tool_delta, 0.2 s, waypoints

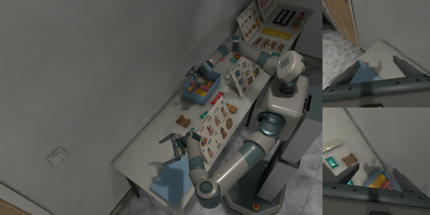R 82 1217 1243, -46 84 30, -9 -38 92, 128. L -120 1265 697, -70 71 8, -14 -25 96, 128. Base. Camera 1560, -8 76 64, 99 10 0

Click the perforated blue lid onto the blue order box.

R501499500 L500499500500500500500 B484545475
